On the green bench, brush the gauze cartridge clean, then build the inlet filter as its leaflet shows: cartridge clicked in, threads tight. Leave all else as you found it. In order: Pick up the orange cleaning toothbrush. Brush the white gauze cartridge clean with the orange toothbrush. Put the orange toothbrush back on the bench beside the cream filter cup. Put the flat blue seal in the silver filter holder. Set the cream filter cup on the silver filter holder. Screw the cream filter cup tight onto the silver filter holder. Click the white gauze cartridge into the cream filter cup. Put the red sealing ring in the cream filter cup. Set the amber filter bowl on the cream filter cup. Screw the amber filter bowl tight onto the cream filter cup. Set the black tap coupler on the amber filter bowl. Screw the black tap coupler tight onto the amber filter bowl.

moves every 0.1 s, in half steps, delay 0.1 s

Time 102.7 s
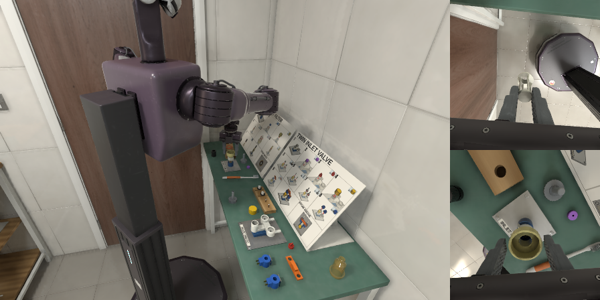C529 R507656520500600500598500479055e537562457 L443635519500600500523500403019e378538541

R499498497500394500500
R499498497500396500500
R500498496500396500500e490466510
R502498496500396500500
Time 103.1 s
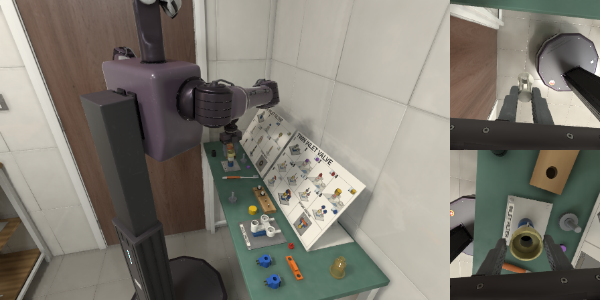C529 R507656520501600500582500557055e536557459 L443635519500600500523500403019e378538541

R501498498500396500500
R499498497500396500500
R500498496500394500500
R500498496500394500500e480466512
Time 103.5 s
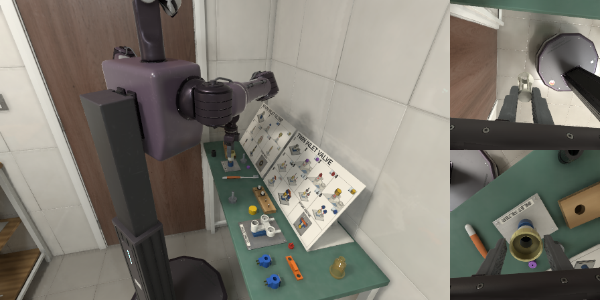C529 R507656520500600500516500599055e534550461 L443635519500600500523500403019e378537541

R501498498500396500500
R501498498500396500500e490490506
R500498496500396500500e497506501
R500498496499396502500e502502501
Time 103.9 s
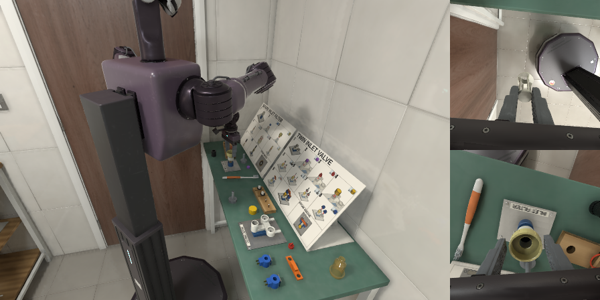C529 R507656520501600500439500579055e531544463 L442635519500600500523500403019e378537541

R502498496500396500500e496500503
R502500496500396500500e496504503
R497500496500394500500e496504503
R499498497500394500500e499502502
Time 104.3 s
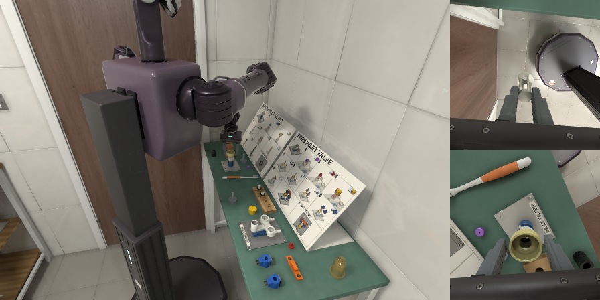C529 R508656520500600500401501511055e531544462 L443635519500600500523500403019e378537541

R501498498500396500500e499504502
R501498498499396502500e499504502
R500498496499396502500e496498503
R500498496500396500500e496500503
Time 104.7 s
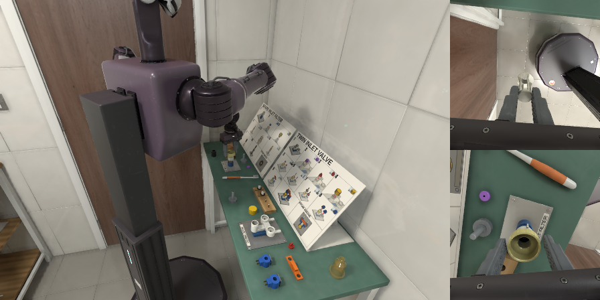C529 R507656520500600500423500436055e531544462 L443635519500600500523500403019e378537541

R499498497500394500500e499506502
R499500497500394500500
R499500497500402500500
R501498498500440500500
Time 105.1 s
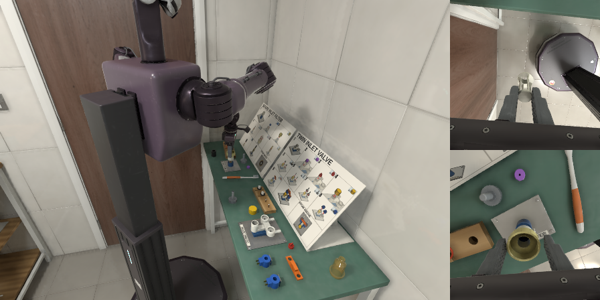C529 R507656520500600500494500400055e531543463 L443635519500600500523500403019e378537541

hold
hold
R500498496500500500460
R500498496500500500460
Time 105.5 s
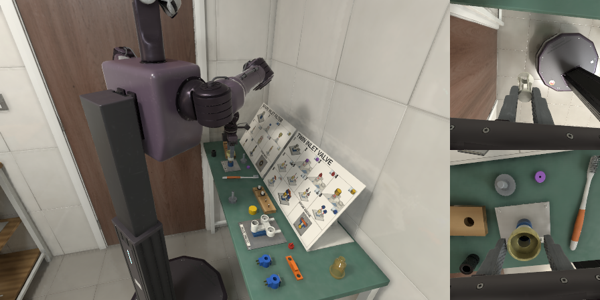C529 R507656520501600500520499402055e529540464 L442635519500600500523500403019e378537541

R500498496502500501460
hold
hold
R501498494498500499460
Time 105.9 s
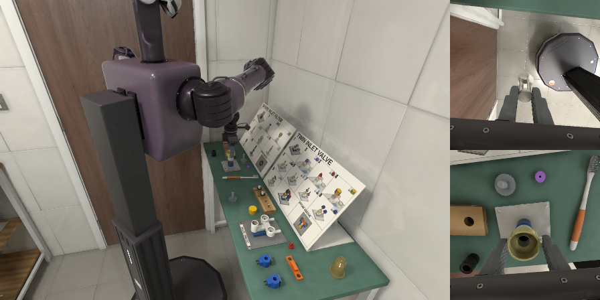C529 R507656520500600501520501402046e529540463 L443635520500600500523500403019e378537541

R501498494498504499490
R501500494498516499490
R501502494498532499490
R501502494500564500500
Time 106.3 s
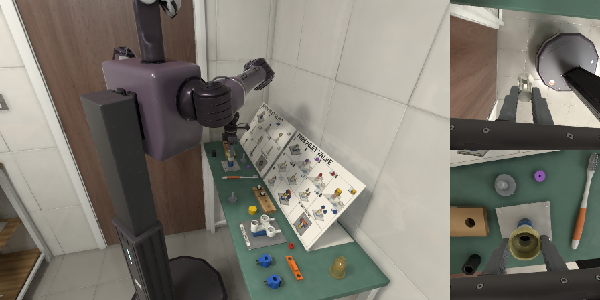C529 R507656520500600500515500401045e530541463 L443635519500600500523500403019e378537541

R501502494500592500500
R501502494498604499500
R501502494500606500500
R502502492500608500500
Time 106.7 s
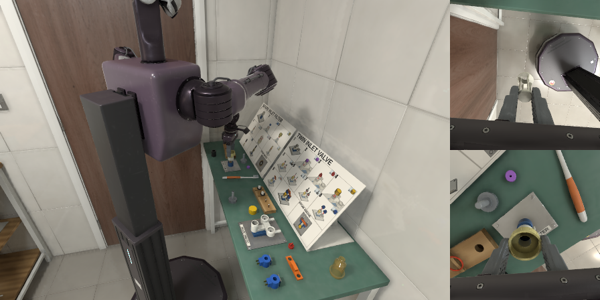C529 R507656520501600500456500410045e533546462 L443635520500600500523500403019e378537541

R500500491500608500500
R500500491500606500500
R500500491500606500500
R500500491500608500500
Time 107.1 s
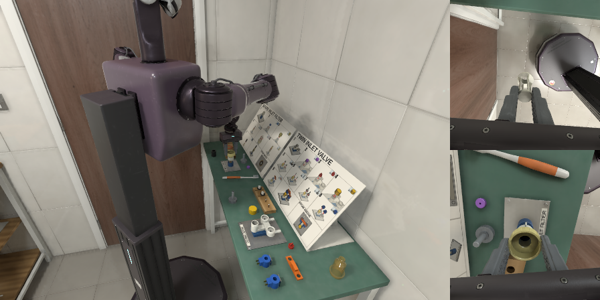C529 R507656520501600500404501471045e536554460 L443635520500600500523500403019e378537541

R498500490500608500500
R498500490500606500500
R498500492500606500500
R498500492500608500500e495524497
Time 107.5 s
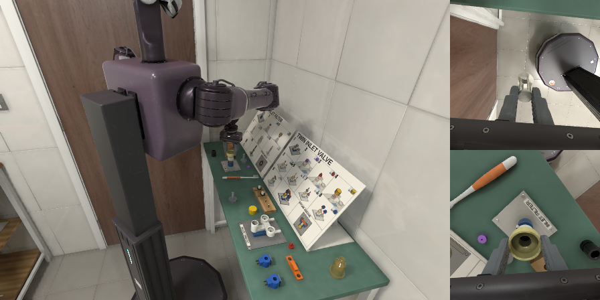C529 R508656520501600500413500549045e537561458 L443635520500600500523500403019e378537541

R498500492500608500500e496508500
R498500492500606500500e496498503
R498500492500606500500e497502501
R497500494502606501500e496502503
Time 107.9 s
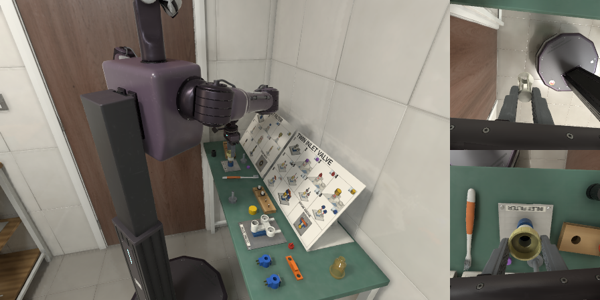C529 R508656520501600500476501597045e537563457 L443635520500600500523500403019e378537541

R497500494502606501500e496504503
R497500494502606501500e498500504
R497500494500608500500e496502503
R497500494501608498500e498502499
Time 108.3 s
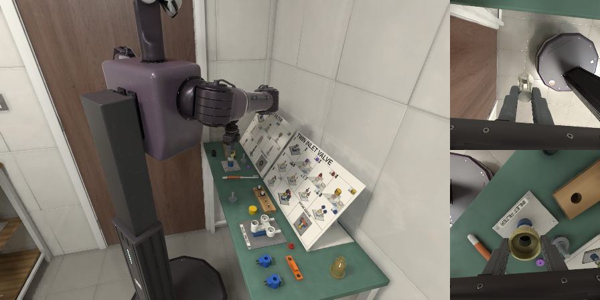C529 R508656520500600499554500584045e537563457 L443635519500600500523500403019e378537541

R498500495501606498500e497498501
R497498496501606498500
R497498496501606498500e494506503
R498498495501606498500e496500503
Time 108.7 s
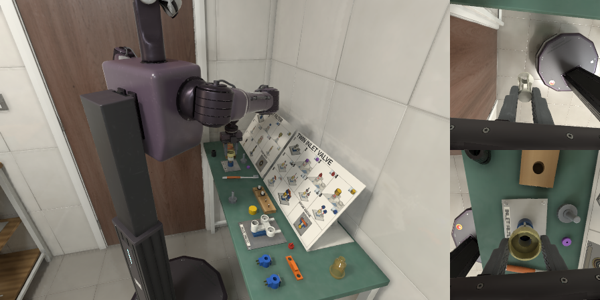C529 R508656520500600500598500519045e537564457 L443635520500600500523500403019e378537541

R500498496501606498500
R500498496501606498500
R500498496499600497500
R500498496498562499500
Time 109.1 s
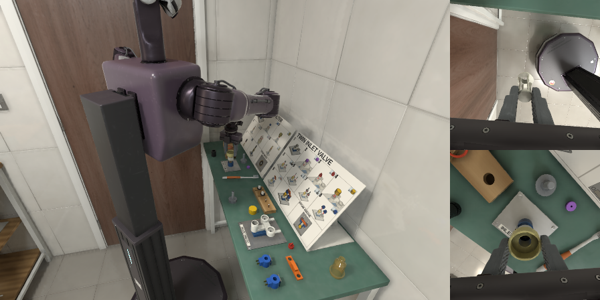C529 R507656520500600500581500442045e537567456 L442635520500600500523500403019e378537541

hold
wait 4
R501498494
hold
hold
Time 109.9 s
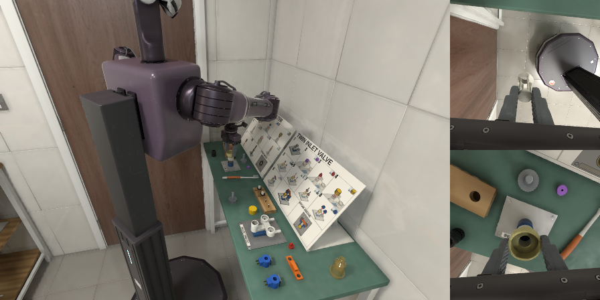C529 R507656520500600500563500422045e537569455 L443635520500600500523500403019e378537541

R501498494498500499514
R501498494498500499510
hold
hold
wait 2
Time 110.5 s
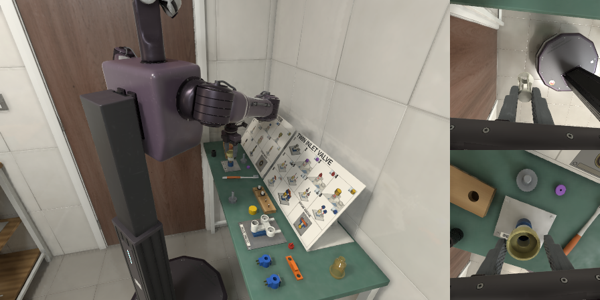C529 R508656519500600500563500422055e537569455 L443634519500600500523500403019e378537541

R499498497500492500500
R499498497500478500500
R501498498500454500500
R501498498500422500500e499476506
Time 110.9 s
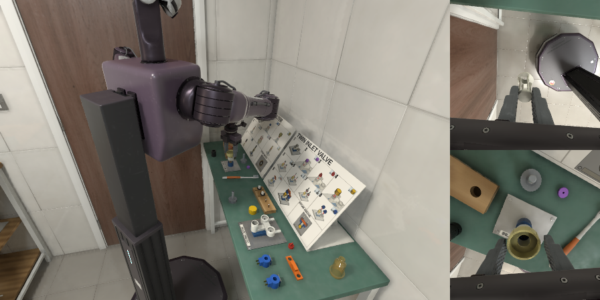C529 R507656520500600499572499431055e537568455 L443635519500600500523500403019e378537541

R500498496500402500500
R500498496500396500500
R500500496500394500500
R499498497500394500500e496472507
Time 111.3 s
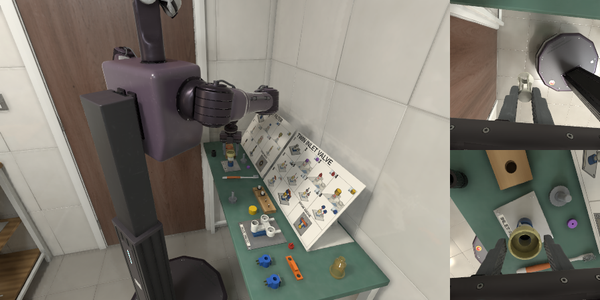C529 R508656520501600500600499498055e537563457 L443635519500600500523500403019e378537541

R499498497500396500500
R502498496500396500500
R500498496499396502500e490466510
R499498497499396502500
